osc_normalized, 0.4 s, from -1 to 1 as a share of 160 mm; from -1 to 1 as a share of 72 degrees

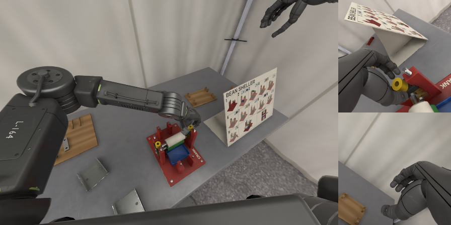R 531 -361 1226, 28 10 -96, 90 33 29, 35, tips 12 15 104, 18 63 105, 3 63 105, -11 64 102, -23 65 92. L 400 -130 903, 0 -1 -100, -42 91 -1, 32, tips 13 -17 105, 20 -62 106, 6 -62 105, -9 -34 53, -18 -33 48. Base. Camera 130 -9 1335, 64 -6 -77, -9 -100 0

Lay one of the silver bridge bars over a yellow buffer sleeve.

[0.000, -0.002, -0.001, 0.000, 0.000, 0.000, 0.13, 0.000, 0.000, 0.000, 0.000, 0.000, 0.000, 0.000, 0.000, 0.000, 0.000, 0.000, 0.000, 0.000, 0.000, 0.000, 0.018, 0.301, 0.284, 0.001, 0.001, 0.007, 0.20, 0.000, 0.000, 0.000, 0.000, 0.000, 0.000, 0.000, 0.000, 0.000, 0.000, 0.000, 0.000, -0.002, 0.004, 0.012, 0.000, 0.000, 0.000]
